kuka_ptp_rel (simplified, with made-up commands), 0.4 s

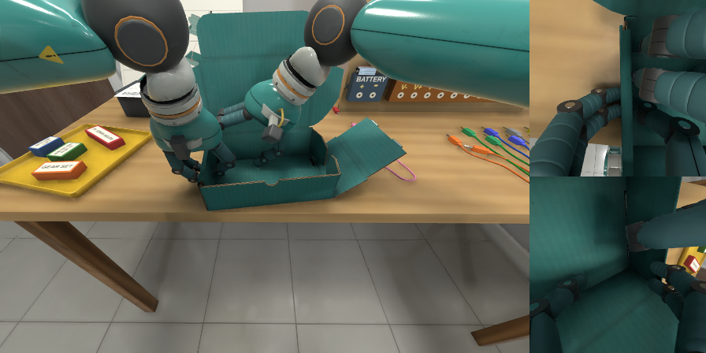R joints 60 28 -54 83 69 -60 -36, 507 49 48, 15 56 -81, -5 83 56, 75, tips 0 -46 146, 12 47 147, -12 45 147. L joints 58 38 -60 105 -136 90 -17, 464 110 28, 30 4 -95, 4 -100 -3, 4, tips 0 19 144, 12 -2 145, -12 0 145. Torso joints 483. Base. Head 0 42. Camera 192 0 265, 74 0 -67, 0 -100 0

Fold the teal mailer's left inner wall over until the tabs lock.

R: PTP_REL {A1 0.26, A2 0.99, A3 0.45, A4 1.80, A5 0.25, A6 -0.97, A7 1.02}
R: GRIP(76.6)
R: SET_thumb({thumb_x 0.0, thumb_y 1.4, thumb_z -0.6})
L: PTP_REL {A1 -3.07, A2 2.78, A3 2.42, A4 1.92, A5 0.72, A6 -5.67, A7 -0.69}
L: GRIP(0.0)
L: SET_thumb({thumb_x 0.0, thumb_y 2.2, thumb_z 0.9})
L: SET_index({index_x 0.0, index_y -3.0, index_z 2.0})
L: SET_middle({middle_x 0.0, middle_y -1.5, middle_z 1.0})
